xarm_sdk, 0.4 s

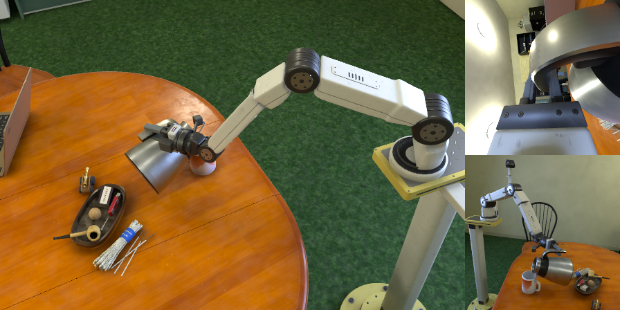R 695 -376 242, 70 -72 -4, -4 1 -100, 19. Camera 808 673 1220, -21 -65 -73, -94 35 -4
arm.set_servo_cartesian([695.2, -376.1, 242.0, -92.4, -1.2, -135.8])
arm.set_gripper_position(236)

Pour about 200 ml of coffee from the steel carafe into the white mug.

arm.set_servo_cartesian([678.4, -381.7, 255.4, -89.2, 4.3, -136.4])
arm.set_gripper_position(0)
